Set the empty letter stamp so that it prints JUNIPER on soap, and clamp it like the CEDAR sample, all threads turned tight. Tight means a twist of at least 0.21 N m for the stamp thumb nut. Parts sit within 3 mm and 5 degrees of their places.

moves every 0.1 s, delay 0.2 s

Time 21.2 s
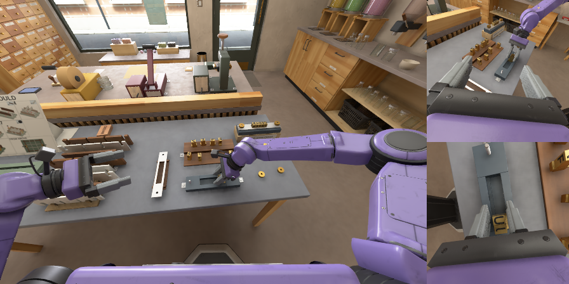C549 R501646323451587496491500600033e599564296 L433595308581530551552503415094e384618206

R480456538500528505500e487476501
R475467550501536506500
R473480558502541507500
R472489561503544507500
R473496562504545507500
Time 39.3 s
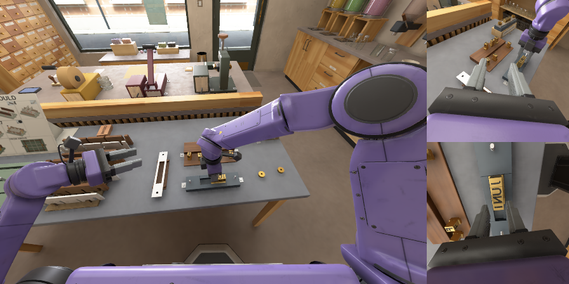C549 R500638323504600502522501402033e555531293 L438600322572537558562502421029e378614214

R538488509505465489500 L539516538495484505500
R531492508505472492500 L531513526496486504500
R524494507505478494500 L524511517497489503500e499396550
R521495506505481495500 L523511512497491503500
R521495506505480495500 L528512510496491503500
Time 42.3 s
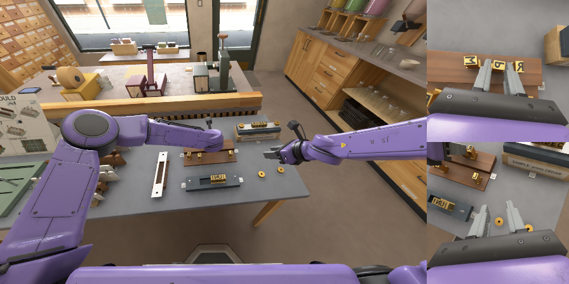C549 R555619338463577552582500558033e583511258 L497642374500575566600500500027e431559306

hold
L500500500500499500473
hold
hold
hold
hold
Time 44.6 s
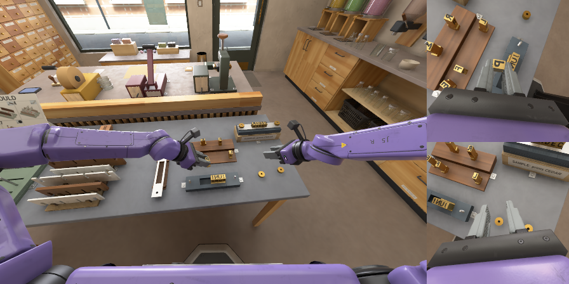C549 R555619338463577552582500558033e583511258 L491626330562576520531501405021e388552284

L501533492500506500500
hold
hold
hold
hold
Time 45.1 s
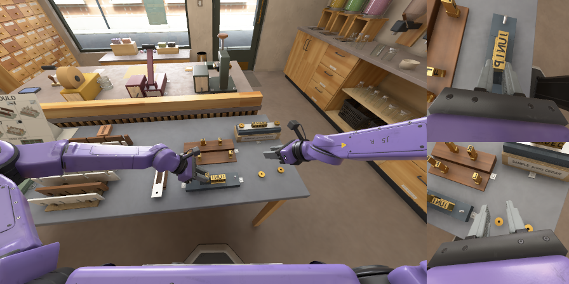C549 R555619338463577552582500558033e583511258 L491641322565575507510500401021e387562287

L503501499
L505501499
L505503499
L503503499
L501504499
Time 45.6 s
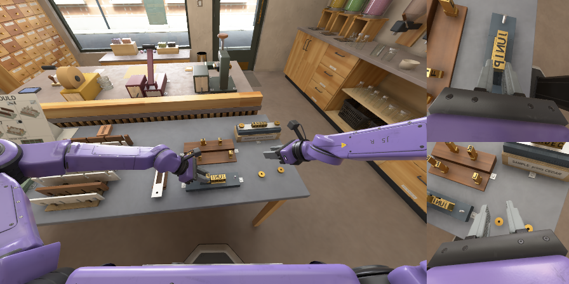C549 R555619338463577552582500558033e583511258 L492642322565576507510500401021e388562288

L500504500
L500505500
L500505501
L500508500
L500510500
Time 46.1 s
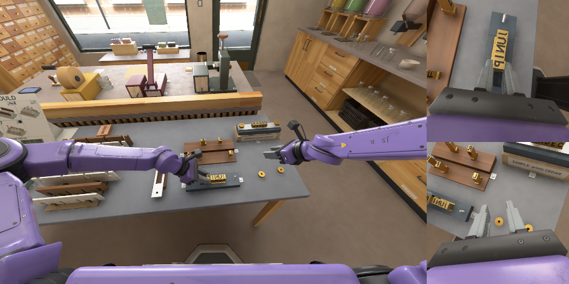C549 R555619338463577552582500558033e583511258 L493644322565576507510500401021e389563289

hold
L500504500
hold
L500501500499500500500
hold
hold
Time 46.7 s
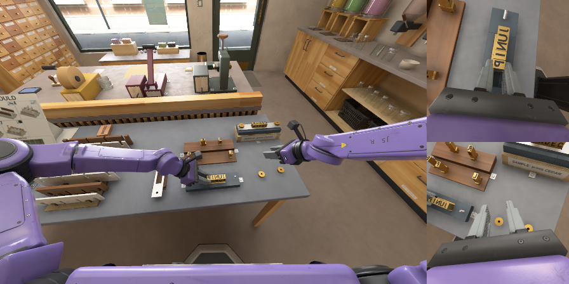C549 R555619338463577552582500558033e583511258 L493646322565575507510501401021e389564290

hold
L500501499500500500512
hold
hold
L500500500
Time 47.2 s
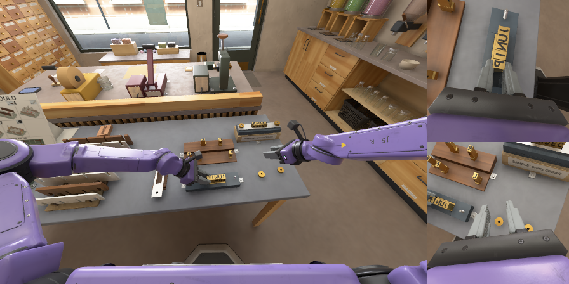C549 R555619338463577552582500558033e583511258 L493646322566575507510500401023e389565290

L500500500
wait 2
R477504505501494500500 L494483502500497500500
R453508509501489500500 L485468504500494500500
R434511513500484500500 L471463508500488500500
R429511513500483500500e482512540 L459470512500482501500
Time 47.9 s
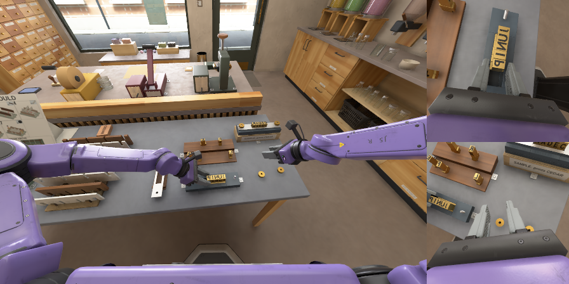C549 R552620339462577551580500560033e583511258 L492644322565575507512500401033e388564289

R427511514500483500500e472512541 L450477514500478501500
R427511513501483501500e467514539 L447480515500477501500
R428512513501483501500e460515536 L447481514500477500500
R428512513501482501500e454516533 L447482514499477500500
R428512514500482501500 L446482514499476500500
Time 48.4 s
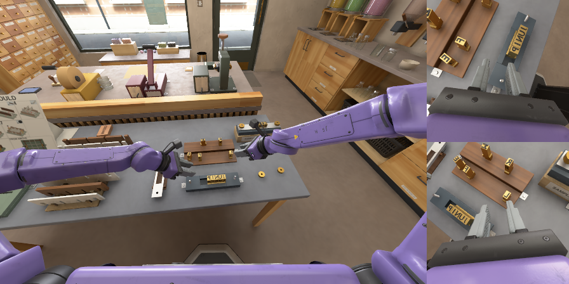C549 R523625345451577541564500577033e576517274 L474633327560576525537500407033e377559274

R427511513500482501500 L446481515499476501500
R427512513500482501500 L445481515500476501500
R428512513500483501500 L445481514500476501500
R429512513500483501500 L445482513500476501500
R429512512501483501500e457535518 L448483513499477501500
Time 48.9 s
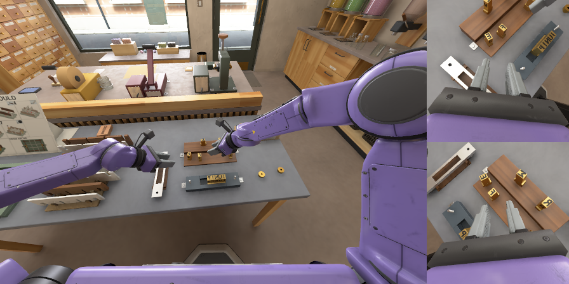C549 R493630351441576527542500591033e556524286 L452625333549576543566500425033e367565254

R433517511501484501500e468541521 L462488510499483501500
R442520509501486500500e478544523 L479494506
R462517507500490500500
R481509504
hold
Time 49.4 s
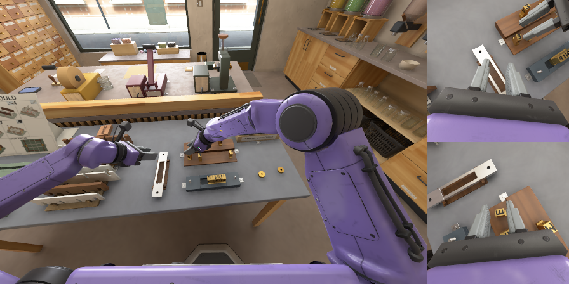C549 R466637356436576513521500598033e539539295 L436619338537576553582500443033e364577242

hold
hold
hold
R501510501501500501500 L500500500
R502519500
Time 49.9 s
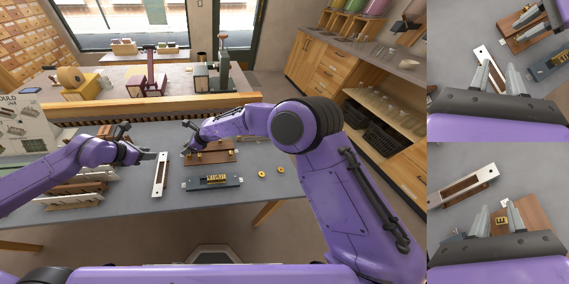C549 R463638356436576512518500598033e537544297 L435619338536577553583500443033e364577242

R502523499
R501520499
R500513500
R500506500
hold
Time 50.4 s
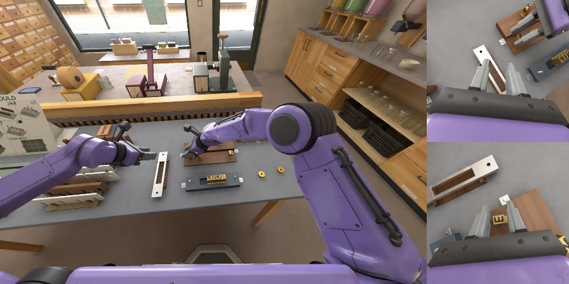C549 R463645356435575512518500598033e538548299 L435619337536577553582500443033e364577242

hold
R500500500500500500467
hold
R500500500
hold
hold
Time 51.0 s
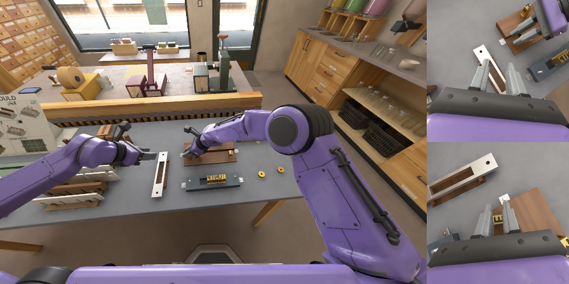C549 R463646356435575512518500598021e538549300 L435619338536577553582500443033e364577242

hold
R504488493500499500500
R508478485500497500500
R515475471500493500500
R522480458499490500500
R527486449499488500500
R529489446499487500500
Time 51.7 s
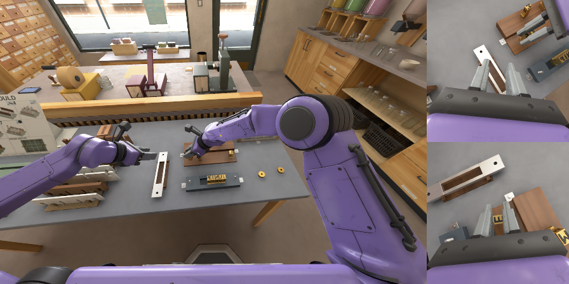C549 R467640350435575510514499599021e541543298 L435619338536577553582500443033e364577242

R530491445500487500500
R529493445500487500500
R527504453499489500500
R524515464499491499500
R516517478
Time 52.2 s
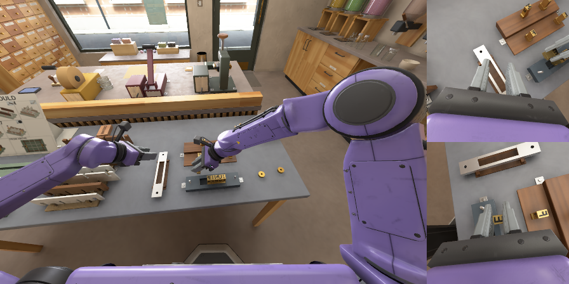C549 R478636329434575498497499600021e555532294 L435619338536577553582500443033e364577242

R509511490
R503503497500499500500
hold
hold
hold
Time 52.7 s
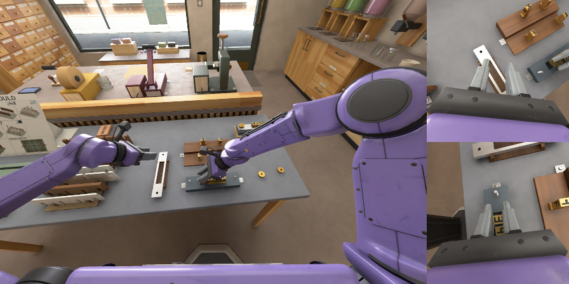C549 R483640321435576494490500600021e561533294 L435619337536577553582500443033e364577242

R503501500
R505502499
R504504499
R503505499
R501505500
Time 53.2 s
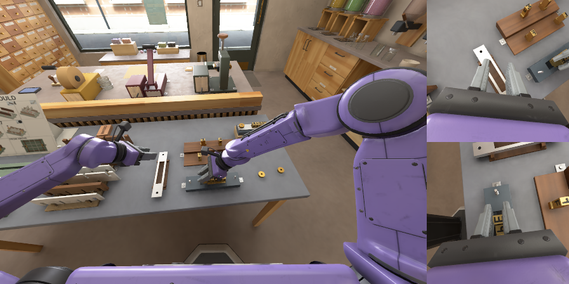C549 R484641321435576494490500600021e562533294 L435619337536577553582500443033e364577242

R500505501
R500508501
R500510500
R500509499
hold
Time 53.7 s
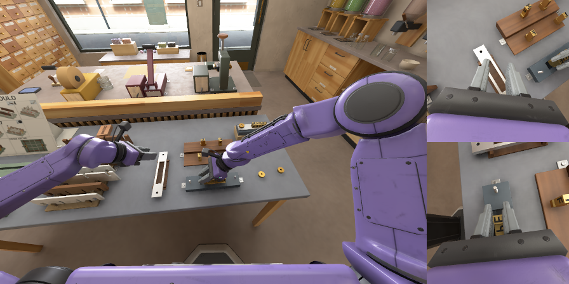C549 R485644321435576494490500600021e563535296 L435619338536577553582500443033e364577242

hold
hold
R500501500500500500512
hold
hold
hold
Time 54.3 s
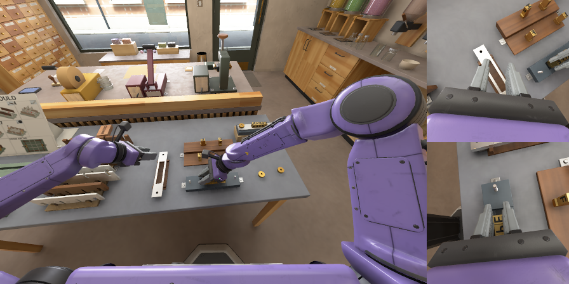C549 R484645321435576494490500600026e563537297 L435619338536577553582500443033e364577242

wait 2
R502482505
R505466513500499500500
R510460529
R514468543
R518480555500499500500
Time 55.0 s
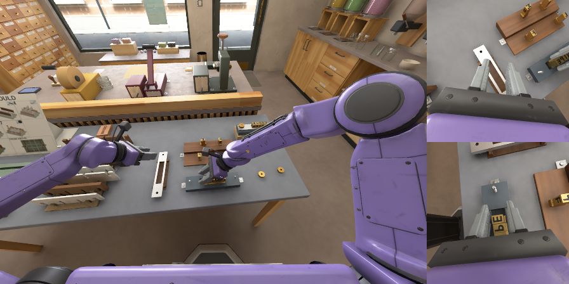C549 R485641323435575494490500600033e562534295 L435619337536577553582500443033e364577242

R521489562
R522495565499498500500
R522497565
R522497565
R521497564501499500500
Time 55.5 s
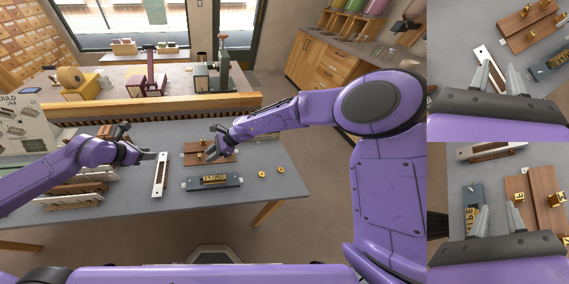C549 R492632344435575492488500599033e560534295 L435619337536577553582500443033e364577242

R520502561501499500500
R518507553
R513508536
hold
R501502506
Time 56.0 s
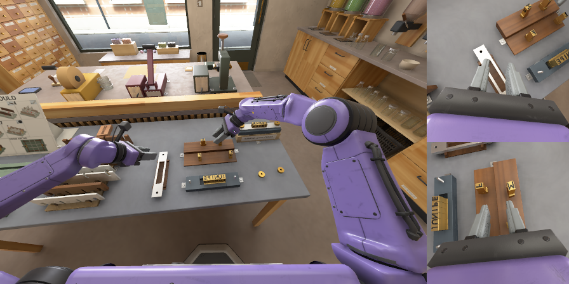C549 R501632370435575490486501599033e559551304 L435619338536577553582500443033e364577242

hold
hold
hold
R501509501
R500518501
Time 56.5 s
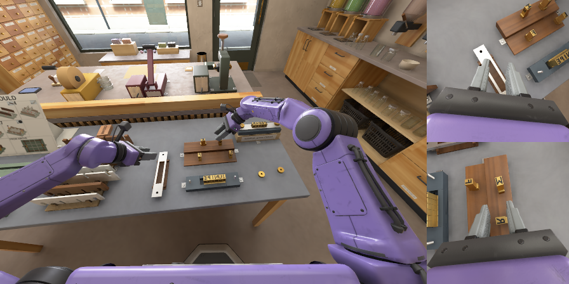C549 R502633375435576491486500599033e558557306 L435619338536577553582500443033e364577242

R500523500
R500520500
R500513500
hold
hold
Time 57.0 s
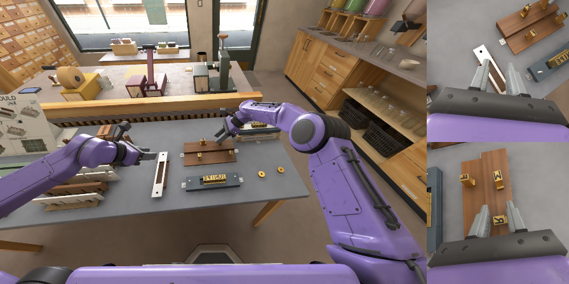C549 R502640375435575491486500599033e558561307 L435619338536577553582500443033e364577242

hold
R500500500500500500467
hold
hold
hold
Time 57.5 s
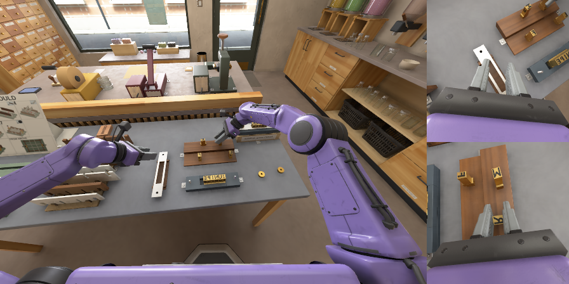C549 R502641375435575491486500599021e558562307 L435619338536577553582500443033e364577242

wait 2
R497486491
R492474480e500461489
R484468464501501500500
R478472449
R473477440500501500500
R472479437499501500500
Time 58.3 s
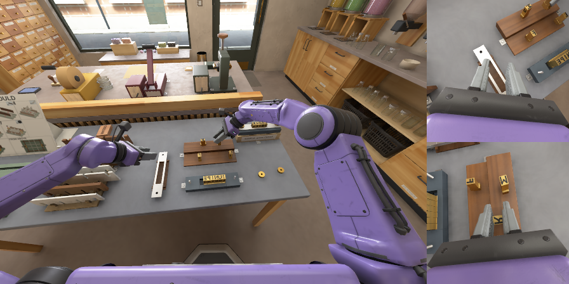C549 R500635370435575492487500599021e558552304 L435619337536577553582500443033e364577242

R472481437
R472482436499501500500
R472486436
R473493437499501500500
R477509443
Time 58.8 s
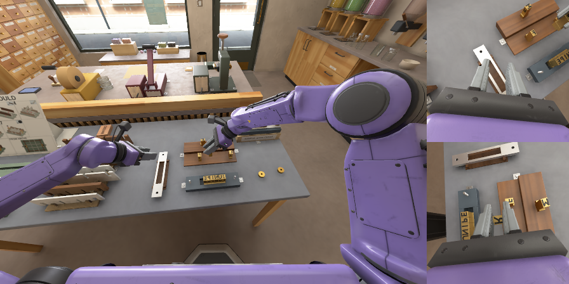C549 R488627345435576493489499599021e557531293 L435619337536577553582500443033e364577242

R482526453
R490541468500500500500
R496545482
R500534492
R501518497
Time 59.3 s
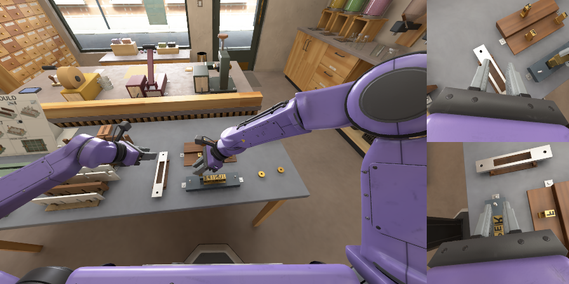C549 R479632323435576493490500599021e557527290 L435619338536577553582500443033e364577242

hold
hold
hold
hold
R502500500
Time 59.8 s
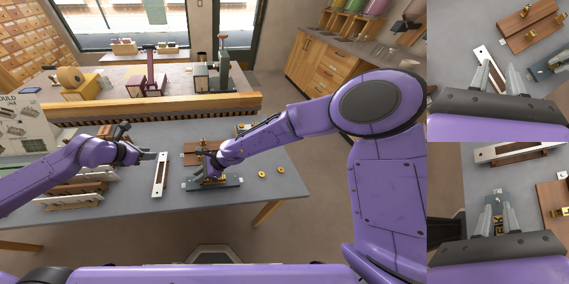C549 R479640321435576494490500599021e558533295 L435619338536577553582500443033e364577242

R504500500
R504502500
R503503500
R501504500
R500504500
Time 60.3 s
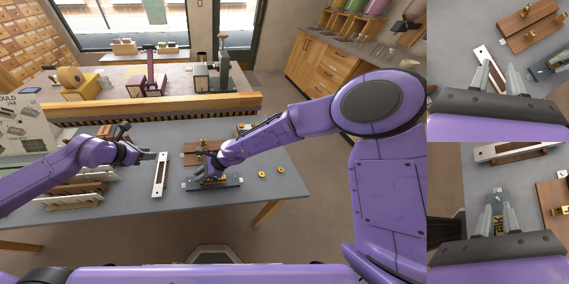C549 R480641321435576494490500599021e559533295 L435619338536577553582500443033e364577242

R500504500
R500505500
R500508500
R501510500
R501508500
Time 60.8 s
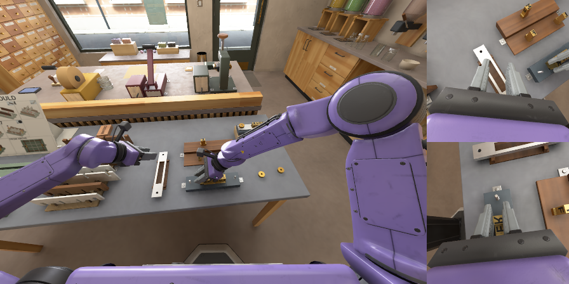C549 R480642321435576494490500599021e559535296 L435619338536577553582500443033e364577242

hold
hold
hold
R500501500500500500512
hold
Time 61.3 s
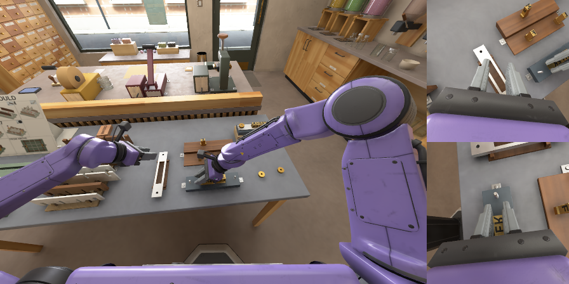C549 R480645321435576494490500599021e560537297 L435619338536577553582500443033e364577242

hold
hold
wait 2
R507483502500504500500 L500514500499486501529
R517468504500508500500 L500528500497472501500
R533464508500514500500 L501539499496460502500
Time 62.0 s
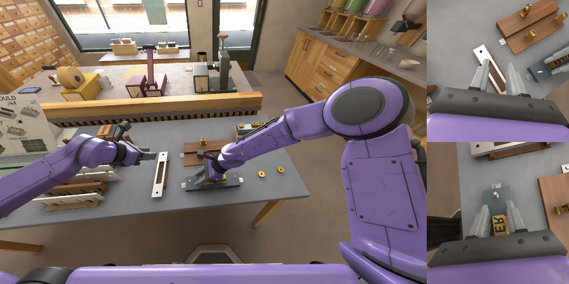C549 R480645321435576494490500599033e560537298 L435619338536577553582500443033e364577242

R547472511500519500500 L501541498497457501500
R556481513499522500500 L502544498497459501500
R559485515499524500500 L502544499498463500500
R560486515499524499500 L502533500499475500500
R560486515500525499500
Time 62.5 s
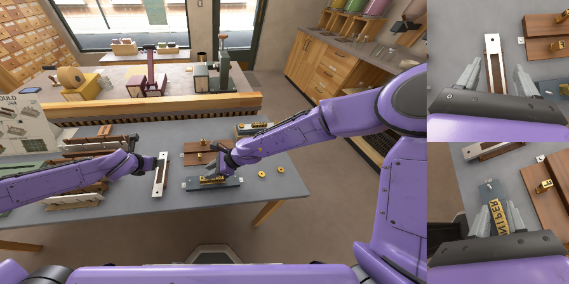C549 R494634325435576507510500600033e572528289 L435634337506580560599500489062e368564257

R560485513500525499500 L500505499500495499500
R560485513500525499500
R561485513500524499500
R561486515500524499500
R561486515500525499500
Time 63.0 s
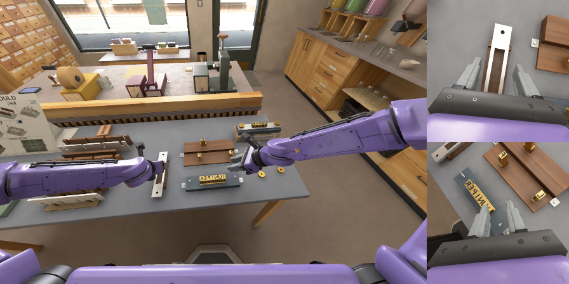C549 R519628330441576529544500590033e589522275 L436642337493581559599500511062e374560269

R562485515499525499500
R563485514499525499500
R560485513500524499500
R543490510500517499500
R524494506500510499500
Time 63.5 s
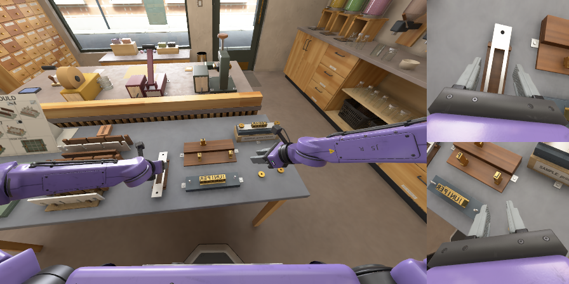C549 R544622336455576546572501569033e594517261 L435642337494581559599500511062e373560268

hold
hold
hold
hold
L501510499500501500500
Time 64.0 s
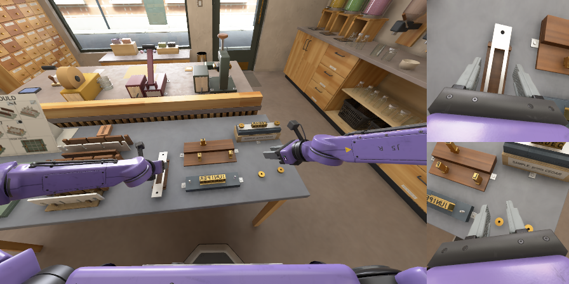C549 R555619338463577553582500557033e593515256 L435642337494581558599500511062e373560268

L501520499
L501525499500502500500
L500522499
L500514499
hold
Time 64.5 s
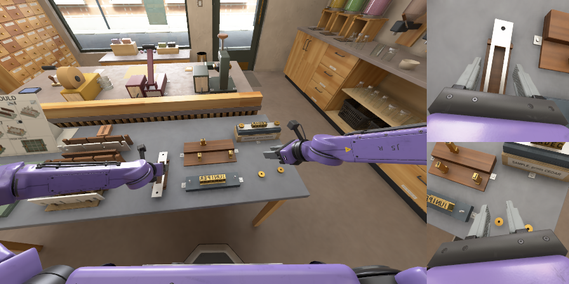C549 R555619338463577553582500557033e592514256 L436647337494581559599500510062e374561270

hold
hold
L500500500500500500460
L500500500500500500460
L500500500500500500460
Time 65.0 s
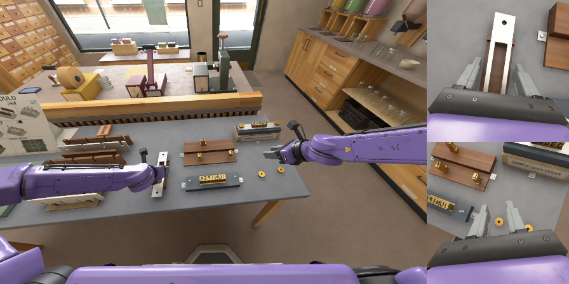C549 R555619338463577553582500557033e592514256 L436650337495581559600500509062e375563272

L500500500500500500490
L500500500500500500490
L500500500500500500490
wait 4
L504483500500503501500
L511467499500507501500
L529461496500519500500
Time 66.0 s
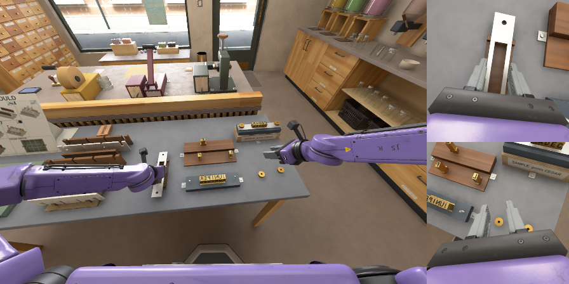C549 R555619338463577553582500557033e593515256 L436650337495581559600500509041e375563272

R501500499 L546468492500530500500
L559480490500540500500
L565488489500544500500
L567492488500546499500
L568493487500547499500
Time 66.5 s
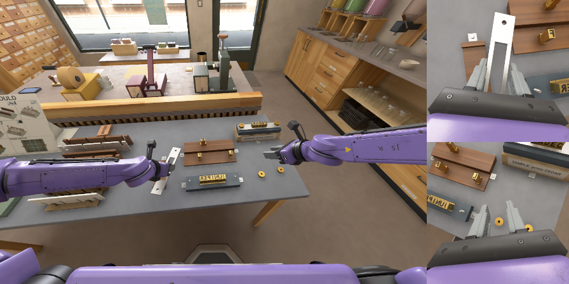C549 R555619338463577553582500557033e593515256 L451638334514581557597501474041e375558270

L568493485500547499500
L567493484500547499500
L566494484500547499500
R500500500 L565495485500546499500
L559503487501542499500
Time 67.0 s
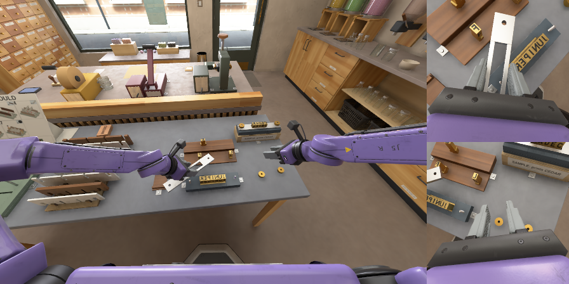C549 R555619338463577553582500557033e593515256 L478636328546582535560500420041e385550279

L551512488501536499500
L533513491500525498500
L517508495
hold
L501500499
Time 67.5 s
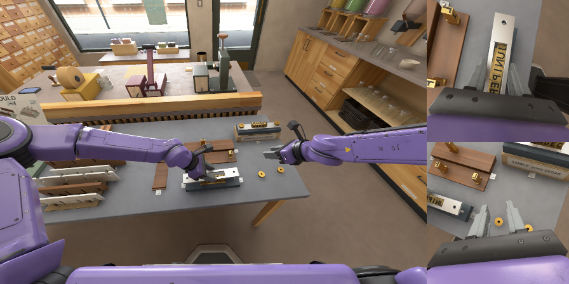C549 R555619338463577553582500557033e592515255 L499638323558581507512500401041e398553292

hold
hold
L500502499
L500504499501501499500
L500507498
L500508499
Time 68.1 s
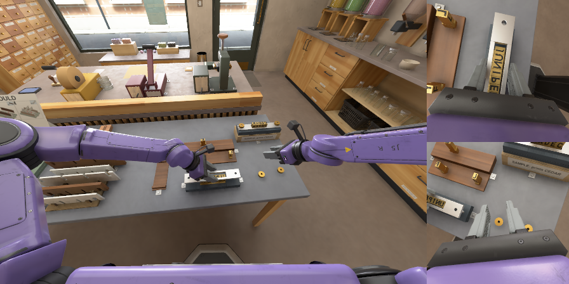C549 R555619338463577553582500557033e593515256 L500639323559581506510500401041e398555294

L500510499
L500511500
L500512500
L500513500
L499513500
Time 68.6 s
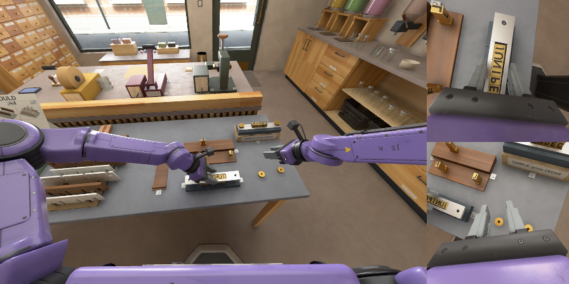C549 R555619338463577553582500557033e593515256 L500642323559580506509501400041e399557295

L499511500
L500507500
hold
hold
hold
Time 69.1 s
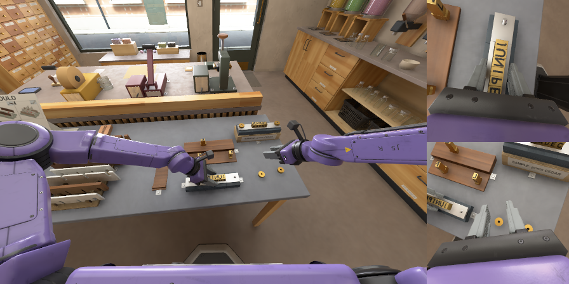C549 R555619338463577553582500557033e593515256 L500647323560580506509501400041e400559296

L500500500500500500515
hold
hold
hold
hold
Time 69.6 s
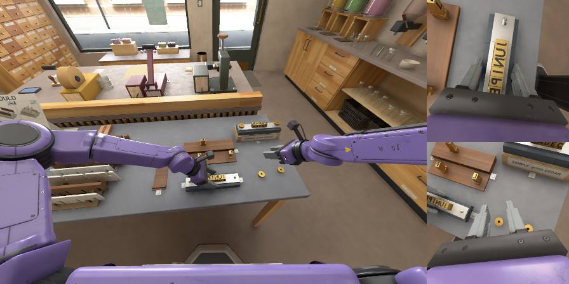C549 R555619338463577553582500557033e593515256 L500648323559580506509501400056e400559296

hold
R499512498499493500513 L493484501500497499500
R498525496498487499500 L484468503500494499500
R497535494498482498500e509517529 L468463508500487499500
R497538492498480498500e508519531 L455469511500482499500
R497538492498480498500e505520531 L445476513500478499500
R497538492498480497500e505522531 L441479513500477498500
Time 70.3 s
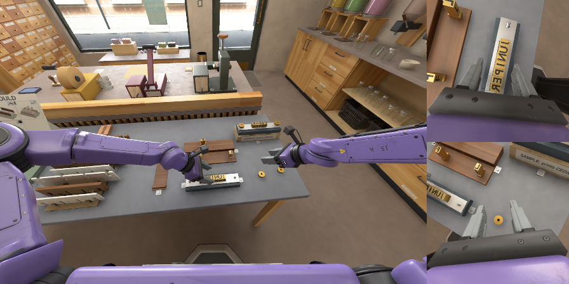C549 R554627337457578546573500568046e595518261 L493639324559580511518501402056e395555291

R497540493498482497500e506525531 L439480514500476498500
R498540494499484498500e507526530 L439481514500476499500
R499530496499490499500e505520521 L439481514500476499500
R500516498e503511511 L439480514501476499500
Re501504503 L438480513501476499500
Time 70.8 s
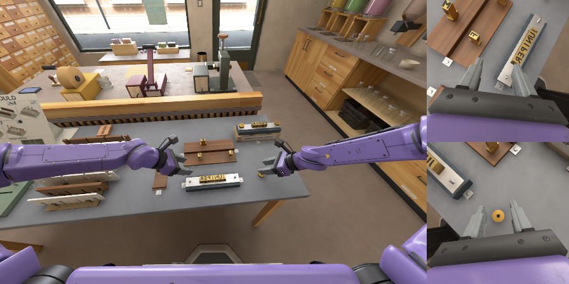C549 R553644334450581531552500585046e597527274 L469630330554578531549500413056e378552272

L437480513501476499500
L438481513501476499500e480554452
R500500500 L442482513500477499500
L458488509500483500500
hold
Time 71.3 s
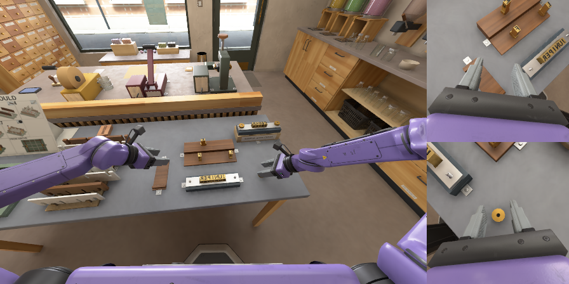C549 R553646334449581530550500587046e598530277 L444622336543576549575500434056e366565249

hold
hold
hold
L499500500
hold
